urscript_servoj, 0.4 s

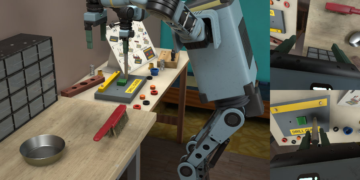R joints 111 24 -89 95 90 -91 -118, 492 -77 211, 0 0 -100, 16 -99 0, 28. L joints 9 122 23 101 122 -91 22, 408 438 404, 0 0 -100, 0 100 0, 110. Torso joints 454. Base. Camera -208 1657 786, 32 -86 -40, -94 -35 0
servoj([1.9374, 0.4113, -1.5562, 1.6526, 1.5768, -1.5898, -2.0571]) # right
rq_move(190) # right
servoj([0.1489, 2.1321, 0.4009, 1.7665, 2.1371, -1.5959, 0.3796]) # left
rq_move(0) # left
set_torso([0.454])
set_base([0.000, 0.000, 0.0000])

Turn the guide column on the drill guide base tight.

servoj([1.9444, 0.4118, -1.5659, 1.6552, 1.5801, -1.5817, -2.8443]) # right
